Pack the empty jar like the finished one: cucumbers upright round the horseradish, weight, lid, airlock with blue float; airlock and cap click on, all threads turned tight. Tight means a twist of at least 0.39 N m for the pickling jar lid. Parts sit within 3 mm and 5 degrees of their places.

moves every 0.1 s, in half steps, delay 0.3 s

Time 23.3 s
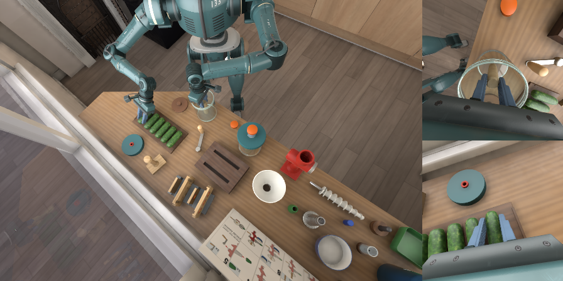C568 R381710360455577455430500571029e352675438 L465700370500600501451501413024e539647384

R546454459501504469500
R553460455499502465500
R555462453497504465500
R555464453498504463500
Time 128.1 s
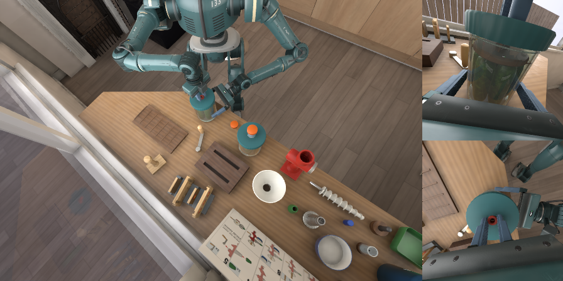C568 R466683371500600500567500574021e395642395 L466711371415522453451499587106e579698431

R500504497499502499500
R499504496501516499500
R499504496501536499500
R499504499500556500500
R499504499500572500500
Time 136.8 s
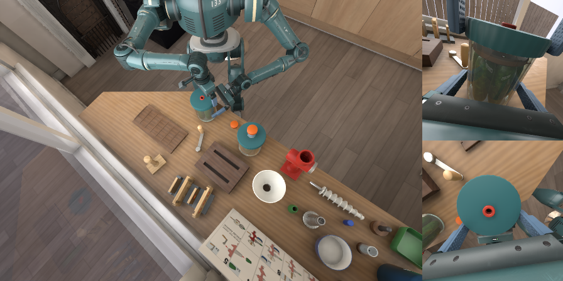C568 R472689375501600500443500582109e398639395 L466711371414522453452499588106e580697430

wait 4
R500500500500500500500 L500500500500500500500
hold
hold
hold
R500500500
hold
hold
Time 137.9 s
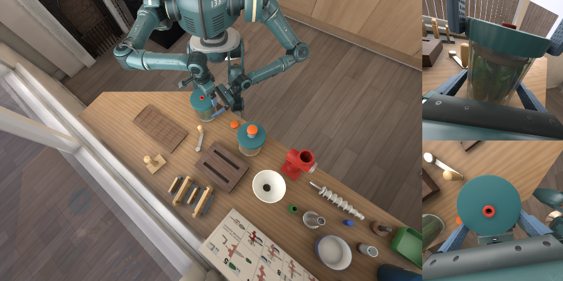C568 R472689375501600500443501582109e398639395 L466711371414522453452499588106e580697430

hold
R500500500500500500510 L500500500500500500510
hold
R503496500 L504500502
R507484502501504501500 L517496509500498500500
R510464502 L531492518e522500537
R501434499497498503500 L545484526e533490546
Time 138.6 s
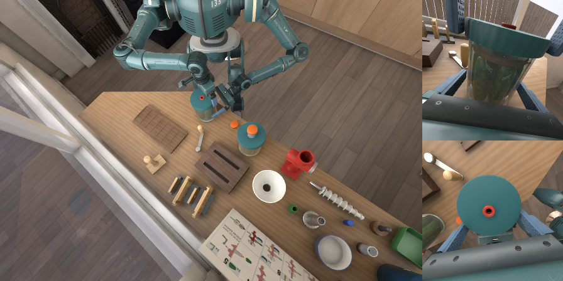C568 R472689375501600500443501582110e398639395 L466711371414522453452499588110e580697431

R483424488493490504500 L553478527500498500500e541478546
R461434474487480504500 L563474520503494497500e547464544
R446448463483472505500 L569470509507490493500e547454535
R439452459481468507500 L568468487512484486500
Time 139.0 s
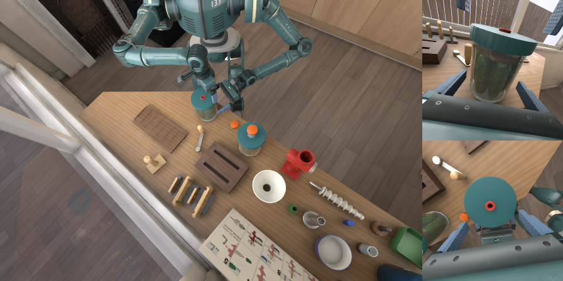C568 R472678374499600498442501581110e399633395 L475708376415522452451500587110e587695439

R437454458481468507500 L566470468517478483500
R437454458481468507500 L566472459519476482500
R437454458479468507500 L566472459519476482500
R439454459479468507500 L566470462516476482500
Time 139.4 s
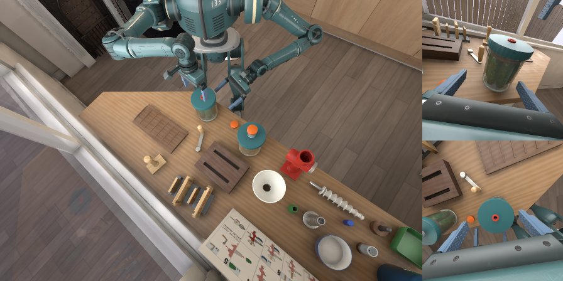C568 R459667366497599484425508566110e391628399 L490701374423534445441497581110e595686444

R439454459479470507500 L566470462516476482500
R442452459479470507500 L567472461519476482500
R442452459479468507500 L567472461519474482500
R440454458481468507500 L566470462519476482500e501472472
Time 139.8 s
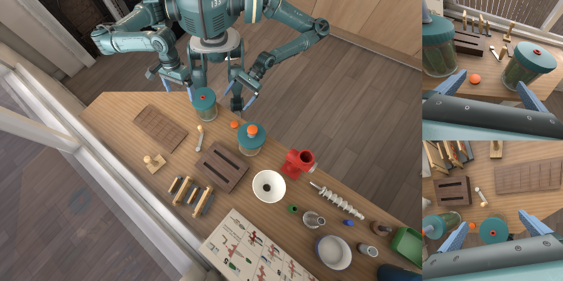C568 R446657357498595469412513545110e381625404 L504695365439551439427496569110e599677441

R440454458481468507500 L563472465516478482500e496476470
R440452458479470507500 L552478470513480485500
R441452462479470507500 L534486481510486490500
R441452462479468507500 L519492491506494494500
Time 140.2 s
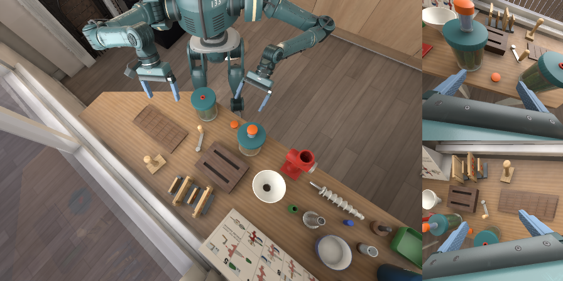C568 R434646348503589455403513521110e372624410 L518689357458566438416498554110e599671436

R442452459479468507500
R443454461479470507500
R443452461479470507500
R443454461480468505500
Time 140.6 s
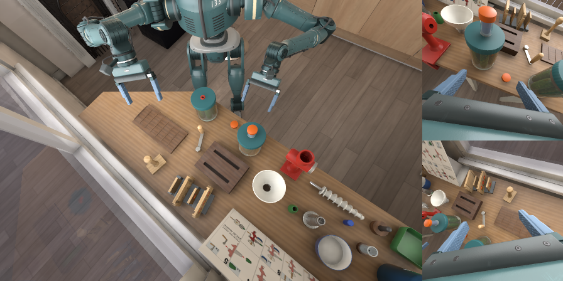C568 R422636339511582444401510496110e365625415 L523687355465571439413500549110e598671433

R446456463481470507500
R455464471484476507500
R468472478487482504500
R483486488
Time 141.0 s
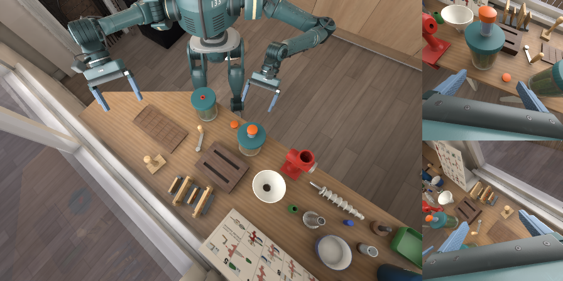C568 R410626331521574436404504472110e362626418 L523687355465571439413500549110e598671433

R494496497
R500500500499500501500
hold
R501500501500500500500 L500496500
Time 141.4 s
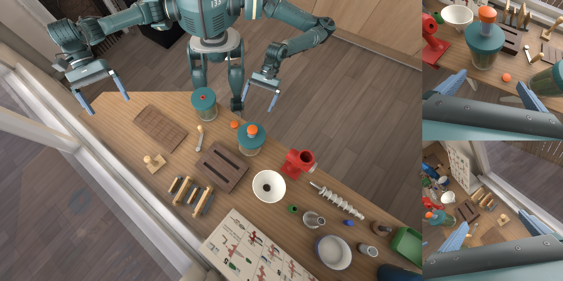C568 R405622328525571434407500464110e361627419 L523687355465571439413500549110e598671433

L500480500
L500462500
L500440500
L500426500
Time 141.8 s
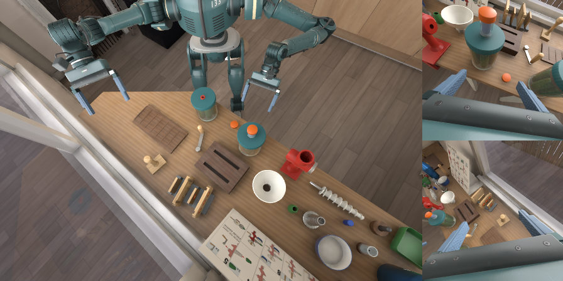C568 R405622328525571434407500464110e361627419 L523685355465571438413500549110e598670432

L500422500
L500428500
L500444500
L500462500
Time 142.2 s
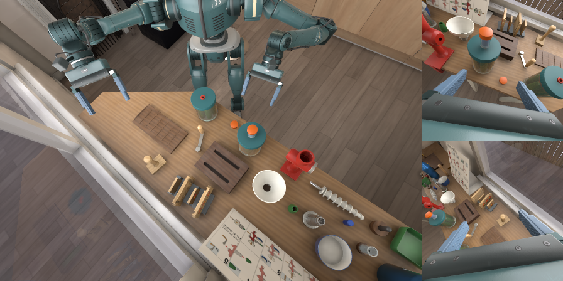C568 R406622328525571434407500464110e361627419 L523671355465571438413500549110e596667426

L500482500
hold
hold
L500500500
